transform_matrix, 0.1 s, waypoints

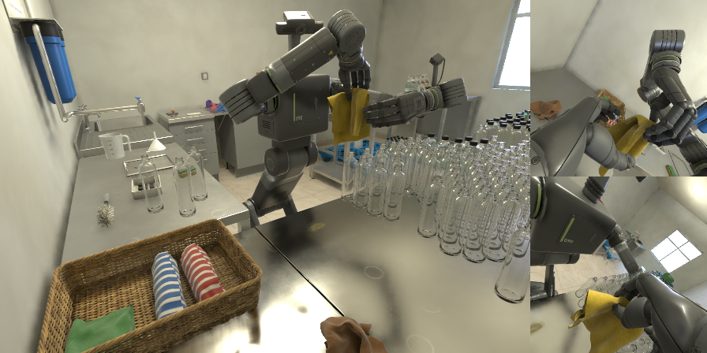R 371 -102 492, -4 22 -97, -53 82 21, 0, tips 17 48 121, 23 60 126, 4 56 125, -13 52 122, -28 54 109. L 436 -86 465, -88 -41 -24, -42 91 0, 77, tips 14 -1 125, 21 -92 126, 4 -92 126, -13 -93 122, -28 -94 107. Base. Camera 946 -805 604, -77 51 -38, 57 82 -4
right matrix: -0.848 -0.529 -0.037 0.371 -0.522 0.823 0.224 -0.102 -0.088 0.209 -0.974 0.492; gripper: 0.000; thumb: 0.017 0.048 0.121; index: 0.023 0.060 0.126; middle: 0.004 0.056 0.125; ring: -0.013 0.052 0.122; little: -0.028 0.054 0.109
left matrix: -0.219 -0.420 -0.880 0.436 -0.103 0.907 -0.408 -0.086 0.970 0.001 -0.242 0.465; gripper: 0.077; thumb: 0.014 -0.001 0.125; index: 0.021 -0.092 0.126; middle: 0.004 -0.092 0.126; ring: -0.013 -0.093 0.122; little: -0.028 -0.094 0.107
base: 0.000 0.000 0.000

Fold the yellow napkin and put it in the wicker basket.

right matrix: -0.853 -0.520 -0.036 0.371 -0.515 0.829 0.220 -0.102 -0.085 0.206 -0.975 0.492; thumb: 0.019 0.068 0.111; index: 0.020 0.041 0.119; middle: 0.004 0.050 0.122
left matrix: -0.219 -0.421 -0.880 0.428 -0.103 0.907 -0.408 -0.089 0.970 0.002 -0.242 0.463; gripper: 0.076; thumb: 0.015 -0.001 0.125; index: 0.021 -0.093 0.126; ring: -0.013 -0.094 0.122; little: -0.027 -0.094 0.108
